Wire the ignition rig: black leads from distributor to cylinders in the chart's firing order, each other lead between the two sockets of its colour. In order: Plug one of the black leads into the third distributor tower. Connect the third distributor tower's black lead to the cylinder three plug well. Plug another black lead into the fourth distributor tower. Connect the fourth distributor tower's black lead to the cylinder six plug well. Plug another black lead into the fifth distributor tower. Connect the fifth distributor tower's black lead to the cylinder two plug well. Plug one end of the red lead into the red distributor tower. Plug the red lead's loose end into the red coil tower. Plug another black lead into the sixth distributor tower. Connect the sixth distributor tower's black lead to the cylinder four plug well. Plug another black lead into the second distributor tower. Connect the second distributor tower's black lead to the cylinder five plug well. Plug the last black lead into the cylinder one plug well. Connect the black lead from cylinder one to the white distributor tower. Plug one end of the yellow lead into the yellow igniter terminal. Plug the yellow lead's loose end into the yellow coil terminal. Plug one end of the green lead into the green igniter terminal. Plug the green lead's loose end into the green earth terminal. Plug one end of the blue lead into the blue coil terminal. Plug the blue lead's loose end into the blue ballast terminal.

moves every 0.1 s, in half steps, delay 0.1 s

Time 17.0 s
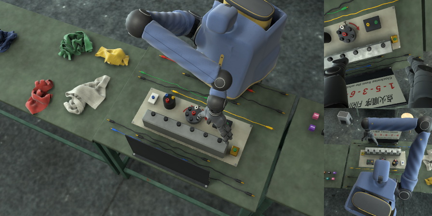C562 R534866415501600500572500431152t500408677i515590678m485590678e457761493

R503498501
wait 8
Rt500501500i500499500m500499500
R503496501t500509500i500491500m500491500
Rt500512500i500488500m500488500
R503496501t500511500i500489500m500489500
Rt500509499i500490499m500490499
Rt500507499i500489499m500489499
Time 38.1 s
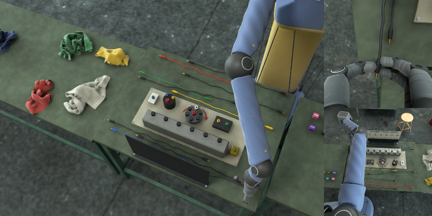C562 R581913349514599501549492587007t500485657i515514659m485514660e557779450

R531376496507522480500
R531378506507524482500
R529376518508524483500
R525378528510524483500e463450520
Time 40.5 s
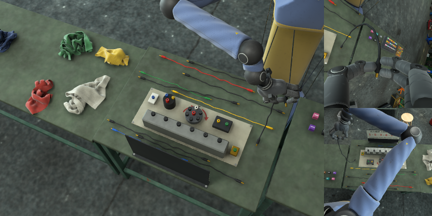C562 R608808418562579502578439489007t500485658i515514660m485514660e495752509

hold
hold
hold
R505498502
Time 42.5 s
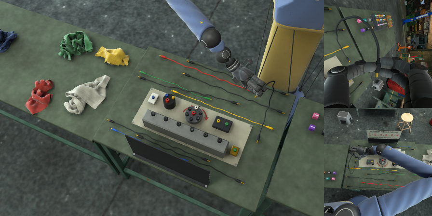C562 R587847451566554448521420444007t500485658i515514660m485514660e477776593

R429570563510552461500
R420562553511552459500
R412554544510550457500
R406548535509548455500
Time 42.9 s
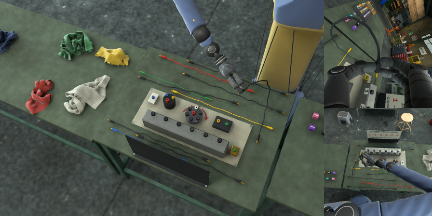C562 R570862463556540427473426438007t500485658i515514660m485514660e481770612

R403540528508548451500
R396536522505548450500
R395532514502544449500
R393530509500542448500
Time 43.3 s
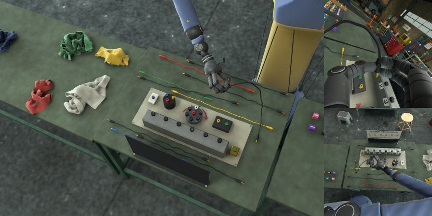C562 R546871469540527412429448452007t500485658i515514660m485514660e481769615

R394534506495538448500
R401546503493534449500
R413566495490528452500e486572421
R434582489490522461500e489588403
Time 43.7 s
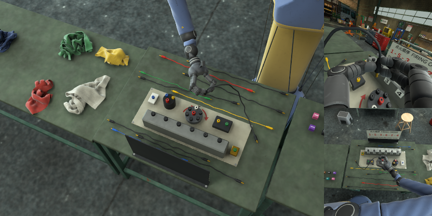C562 R522880470523513404405481475007t500485658i515514660m485514660e479779605

R471594473493512479500
R502596458
R516574445
R518550440
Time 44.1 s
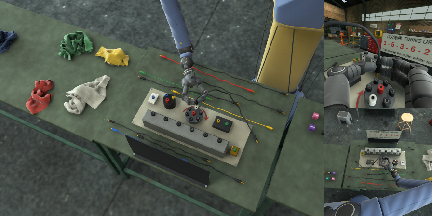C562 R516900463518506402402494481007t500485658i515514659m485514660e480797587

R516530445
R511516460e505526461
R508506479
hold
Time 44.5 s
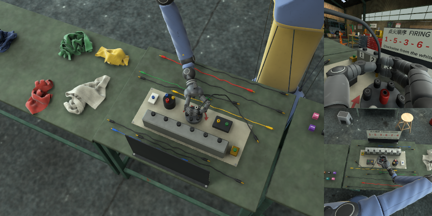C562 R518907453518506402402494482007t500485658i515514659m485514660e481803579

hold
hold
hold
hold
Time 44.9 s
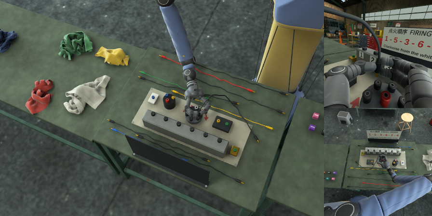C562 R518907452518506402402494482007t500485658i515514659m485514660e481803579

R502496499
hold
hold
hold
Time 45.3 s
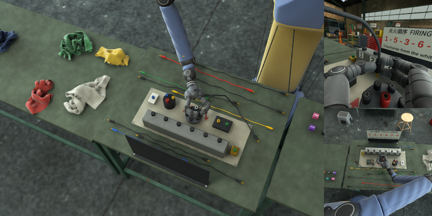C562 R518907452518506402402494482007t500485658i515514659m485514660e481803579

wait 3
R501498502
R500500504
R499502507
R499502507
R499502507497500499500
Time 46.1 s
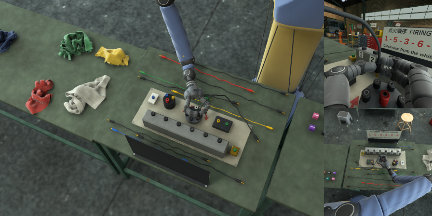C562 R517908453518506402402494482007t500485658i515514659m485514660e481804579

R499502507
R499502507
R499502507
R500502504
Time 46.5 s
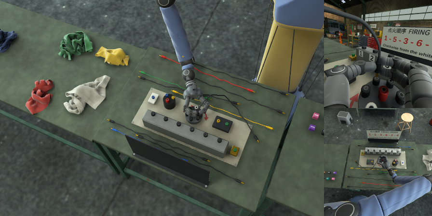C562 R517909454518505402402494482007t500485658i515514659m485514660e481805579

R502502499
R503502497
R503502497
R503500497
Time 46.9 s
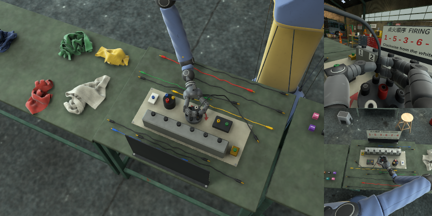C562 R516910454518505402402494482007t500485658i515514659m485514660e481806578

R503500497
R504500498
R504502498
R503502497
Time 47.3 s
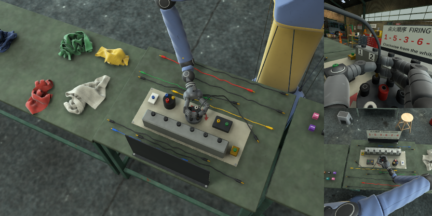C562 R517911453518505402402494482007t500485658i515514660m485514660e482807577

R503496501
hold
hold
hold
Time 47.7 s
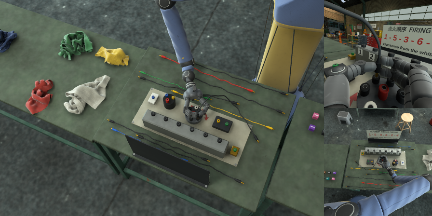C562 R517911453518505402402494482007t500485657i515514660m485514660e482807577

hold
hold
hold
R501498502
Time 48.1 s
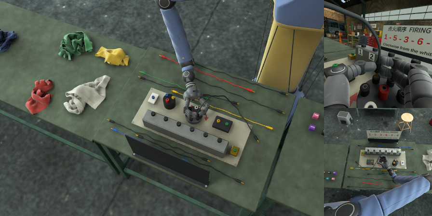C562 R517911453518505402402494482007t500485658i515514660m485514660e482807577

R502500504
R503502503
R503504501
R503504501
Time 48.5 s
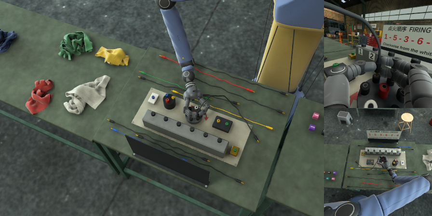C562 R517912453518505402402494482007t500485658i515514660m485514660e482807577

R503506501
R503508501
R503508501
hold
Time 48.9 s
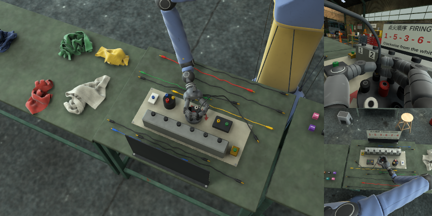C562 R517913453518505402402494482007t500485658i515514660m485514660e482809576

hold
hold
R503500501i500494497
R503498501t500503499i500497499m500497499
R503494501502500499500t500498500i500502500m500502500
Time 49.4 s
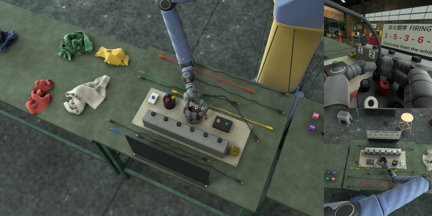C562 R517913453518505402402494482007t500485658i515514660m485514660e482809576

R504492500506500499500t500497501i500503500m500503500
R504490498507500501500t500497501i500503500m500503500
R503486497508500503500t500500501i500500501m500499500
R504486498508500503500t500502500i500499500
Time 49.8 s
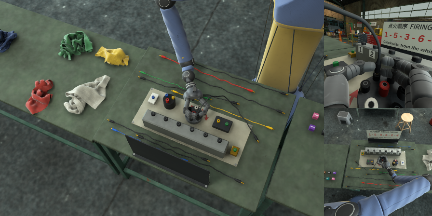C562 R517913453517509402402494482013t500482658i515517660m485517660e481804579

R504486498507500501500t500506498i500496499m500496499
R502490499504500500500t500508496i500494497m500494497
hold
Rt500505497i500496498
